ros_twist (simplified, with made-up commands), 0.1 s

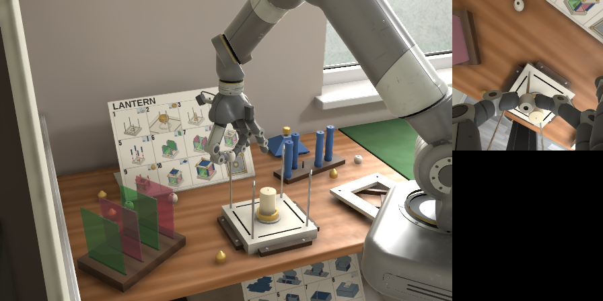R 572 -163 173, 0 5 -100, -21 -98 -5, 21, tips 0 -24 158, 30 110 168, 0 20 160, -30 109 168. Base. Camera 22 922 793, 41 -80 -44, -89 -45 -1

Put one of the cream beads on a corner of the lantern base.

twist: {linear: {x: -0.013, y: 0.000, z: -0.074}, angular: {x: 0.06, y: 0.47, z: 0.00}}
gripper: {position: 0.006}
thumb: {thumb_x: 0.000, thumb_y: 0.000, thumb_z: 0.000}
index: {index_x: 0.000, index_y: 0.000, index_z: 0.000}
middle: {middle_x: 0.000, middle_y: 0.000, middle_z: 0.000}
ring: {ring_x: 0.000, ring_y: 0.000, ring_z: 0.000}
cmd_vel: {linear: {x: 0.000, y: 0.000}, angular: {z: 0.00}}
